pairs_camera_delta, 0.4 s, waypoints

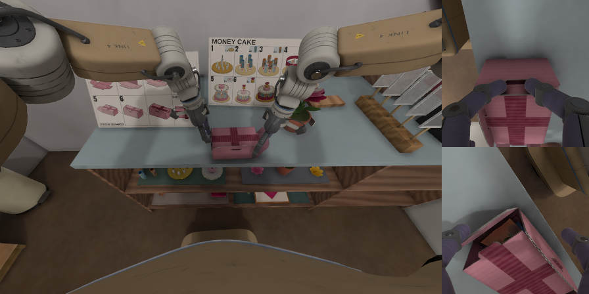R 152 -12 538, -13 60 78, -59 58 -55, 104, tips 0 -60 146, 0 61 146. L -47 -43 554, 23 58 78, -6 -79 60, 20, tips 0 19 147, 0 -18 147. Base. Head -3 53. Camera 1336, 0 -60 -80

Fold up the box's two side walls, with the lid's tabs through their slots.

R: position x=-23 y=-4 z=-7 rotation rx=+0.4 ry=+1.0 rz=-0.8 grip=-1 thumb thumb_x=+0 thumb_y=+0 thumb_z=-1 index index_x=+0 index_y=+0 index_z=-1 | L: position x=+3 y=-1 z=+0 rotation rx=+0.0 ry=+0.3 rz=-0.3 grip=+1 thumb thumb_x=+0 thumb_y=+0 thumb_z=+0 index index_x=+0 index_y=+1 index_z=+0 | base forward=+0 left=+0 turn_left=+0.0
